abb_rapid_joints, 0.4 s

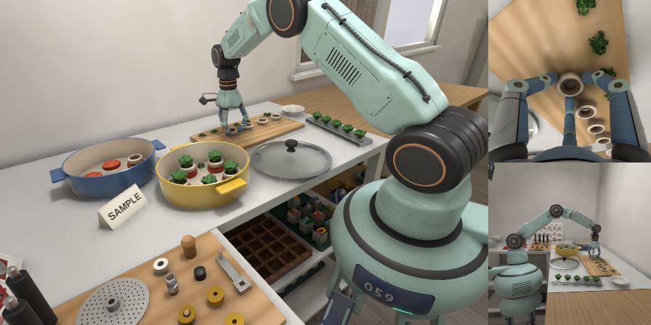R joints 109 50 71 12 63 50, -223 -595 37, -1 -1 -100, -96 -28 1, 45, tips 0 -30 147, 26 15 147, -26 16 147. Torso joints 154. Base. Camera 481 -28 395, -71 -52 -48, -57 82 -4
MoveAbsJ [108.7,49.8,70.8,11.7,63.1,49.6], vmax, fine, tool0;
g_MoveTo 45.0;
Set_thumb [0.0,-30.4,146.6];
Set_index [26.3,15.5,147.1];
Set_middle [-26.3,15.6,146.7];
Set_torso [154.5];
Set_base [0.0,0.0,0.0];

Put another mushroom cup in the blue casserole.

MoveAbsJ [108.7,50.0,70.9,11.8,62.8,49.6], vmax, fine, tool0;
g_MoveTo 24.8;
Set_thumb [0.0,-22.9,145.2];
Set_index [16.7,9.5,143.6];
Set_middle [-17.7,10.5,144.2];
